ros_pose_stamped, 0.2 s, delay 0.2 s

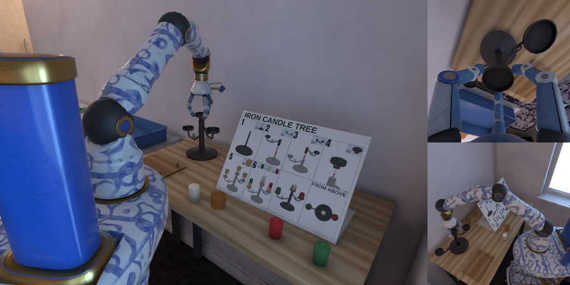R 637 -143 196, 0 0 -100, -85 53 0, 55, tips 0 -36 147, 30 17 146, -31 18 147. Base. Camera -481 -323 511, 92 10 -37, 11 -99 1
pose: {position: {x: 0.6366, y: -0.1429, z: 0.1955}, orientation: {x: -0.483, y: 0.876, z: 0.000, w: 0.002}}
gripper: {position: 0.0555}
thumb: {thumb_x: 0.0000, thumb_y: -0.0364, thumb_z: 0.1466}
index: {index_x: 0.0298, index_y: 0.0173, index_z: 0.1464}
middle: {middle_x: -0.0314, middle_y: 0.0182, middle_z: 0.1469}
base: {forward: 0.0000, left: 0.0000, turn_left: 0.000}

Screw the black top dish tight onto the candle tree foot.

pose: {position: {x: 0.6369, y: -0.1423, z: 0.1952}, orientation: {x: -0.238, y: 0.971, z: 0.001, w: 0.002}}
gripper: {position: 0.0370}
thumb: {thumb_x: 0.0000, thumb_y: -0.0218, thumb_z: 0.1426}
index: {index_x: 0.0144, index_y: 0.0086, index_z: 0.1409}
middle: {middle_x: -0.0148, middle_y: 0.0082, middle_z: 0.1407}
